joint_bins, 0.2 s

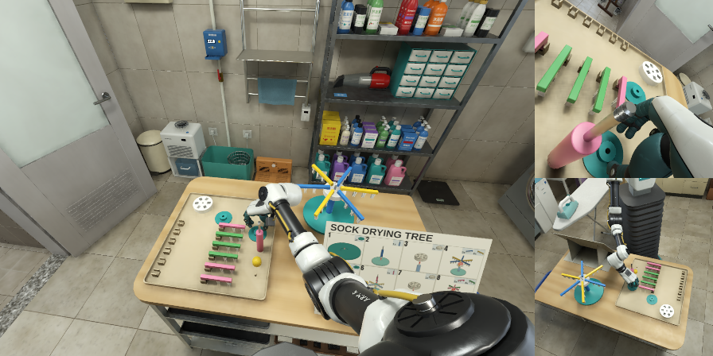R joints 27 14 65 40 -66 -48, 552 -283 58, 0 0 -100, 80 61 0, 38, tips 15 20 124, 23 73 125, 6 73 125, -10 40 66, -22 39 60. Torso joints 440. Base. Head -30 42. Camera 65 -46 790, 64 -37 -67, -50 -87 0

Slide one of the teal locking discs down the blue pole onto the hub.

130 127 119 129 134 123 102 128 128 128 128 128 128 128 128 128 128 128 128 128 128 128 128 128 128 128 128 128
